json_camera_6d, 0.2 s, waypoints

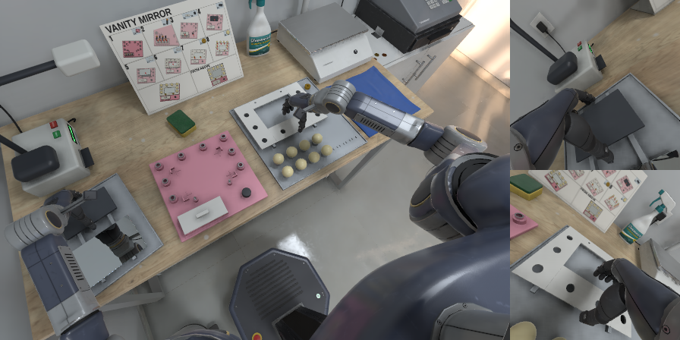R 136 -179 842, -7 46 89, -51 -78 36, 75, tips 15 2 125, 21 92 125, 4 92 125, -13 93 121, -27 93 108. L -507 121 696, -3 44 90, 65 70 -31, 96, tips 15 12 123, 23 -106 124, 6 -106 125, -10 -40 66, -21 -39 60. Base. Camera 1611, 3 -44 -90
{"right": {"position": [0.136, -0.179, 0.842], "rotation": [-0.856, 0.428, -0.290, -0.512, -0.778, 0.362], "gripper": 0.075, "thumb": [0.015, 0.002, 0.125], "index": [0.021, 0.092, 0.125], "middle": [0.004, 0.092, 0.125], "ring": [-0.013, 0.093, 0.121], "little": [-0.027, 0.093, 0.108]}, "left": {"position": [-0.507, 0.121, 0.696], "rotation": [0.763, -0.570, 0.305, 0.646, 0.697, -0.313], "gripper": 0.096, "thumb": [0.015, 0.012, 0.123], "index": [0.023, -0.106, 0.124], "middle": [0.006, -0.106, 0.125], "ring": [-0.010, -0.040, 0.066], "little": [-0.021, -0.039, 0.060]}, "base": [0.000, 0.000, 0.000]}

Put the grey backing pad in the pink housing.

{"right": {"position": [0.137, -0.179, 0.842], "rotation": [-0.856, 0.428, -0.290, -0.512, -0.779, 0.362], "gripper": 0.075, "thumb": [0.015, 0.001, 0.125], "index": [0.022, 0.092, 0.125], "middle": [0.004, 0.092, 0.125], "ring": [-0.013, 0.093, 0.121], "little": [-0.027, 0.093, 0.108]}, "left": {"position": [-0.506, 0.123, 0.700], "rotation": [0.763, -0.570, 0.305, 0.645, 0.698, -0.312], "gripper": 0.096, "thumb": [0.015, 0.012, 0.123], "index": [0.023, -0.106, 0.124], "middle": [0.005, -0.106, 0.125], "ring": [-0.010, -0.040, 0.066], "little": [-0.021, -0.039, 0.060]}, "base": [0.000, 0.000, 0.000]}
